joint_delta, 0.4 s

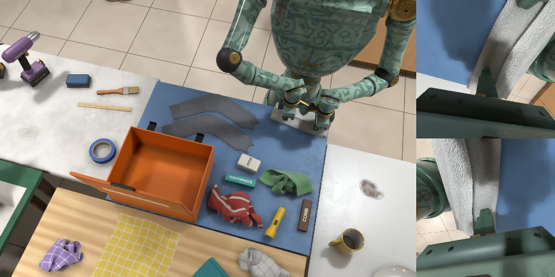R joints 74 15 -120 106 80 -76 32, 291 -45 22, 0 0 -100, 100 7 0, 0. L joints 13 15 -46 108 63 -129 10, 308 88 21, 1 0 -100, -100 -7 -1, 0. Torso joints 410. Base. Camera 1170 -130 1368, -46 -14 -88, -26 97 -2

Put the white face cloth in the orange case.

R501502507472513512463501 L521491503468500515482501 B500500500
